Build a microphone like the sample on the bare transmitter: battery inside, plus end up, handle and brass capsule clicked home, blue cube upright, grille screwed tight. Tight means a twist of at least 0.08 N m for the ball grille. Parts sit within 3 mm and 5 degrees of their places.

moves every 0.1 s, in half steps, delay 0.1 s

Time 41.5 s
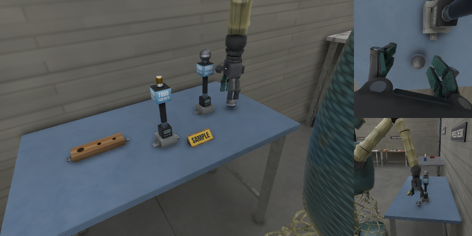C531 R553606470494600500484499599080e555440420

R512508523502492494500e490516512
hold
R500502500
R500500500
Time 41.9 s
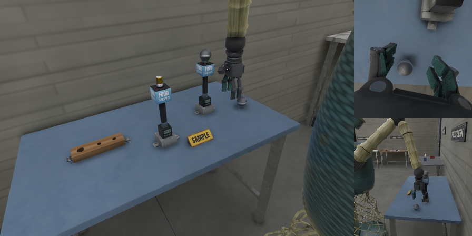C531 R558609479500600500474500596080e553444423

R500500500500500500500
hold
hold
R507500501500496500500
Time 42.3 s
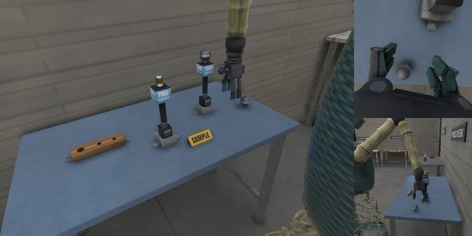C531 R558609479500600500474500597080e553444423

R519500503500492500500
R539498507500484500500
R555498509500476500500
R562500513500472500500
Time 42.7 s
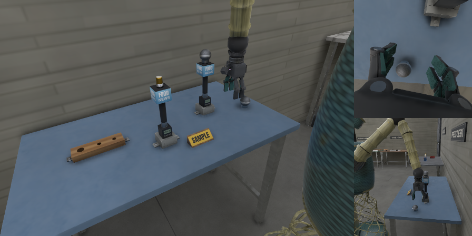C531 R561610479500600500470500595080e557443427

R559500513500472500500
R545500509498480499500
R526498503498488499500
R510498501501494498500
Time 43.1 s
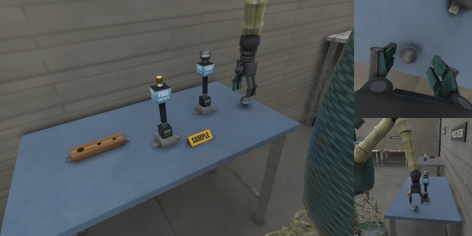C531 R574610482499600500451500587080e570440436

hold
hold
hold
R500502497500496500500
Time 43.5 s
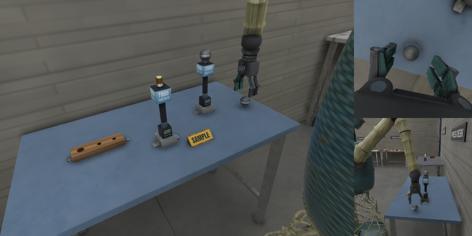C531 R576610482500600500448500585080e571440436

R500506494500488500500
R499512492500480500500
R498520490500476500500
R498528493500476500500
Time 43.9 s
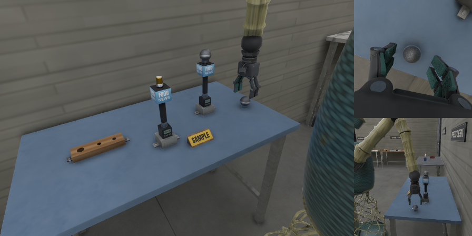C531 R576612481500600500439500579080e573440438

R501534496500480500500
R500540497500482500500
R498540499500484500500
R500530500500488500500
